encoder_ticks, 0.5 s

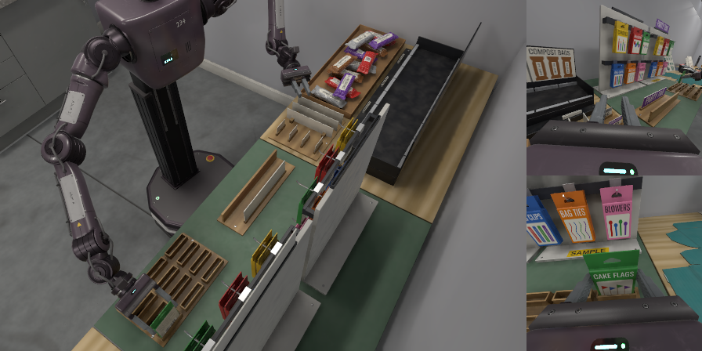R joints 37 57 -46 46 -15 23 -121, 679 -553 88, 89 17 -42, 18 -98 0, 78. L joints -18 95 -51 114 59 18 -110, 433 324 179, 87 -50 -6, -50 -87 0, 26. Torso joints 757. Base. Camera 1084 -567 1153, -41 42 -81, 72 69 0
2465,2696,1530,2572,1875,2310,667,78,1838,3127,1472,3345,2715,2248,794,26,757,0,0,2048

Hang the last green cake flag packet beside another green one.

2464,2709,1533,2590,1870,2302,674,74,1838,3126,1472,3345,2715,2249,794,26,757,0,0,2048
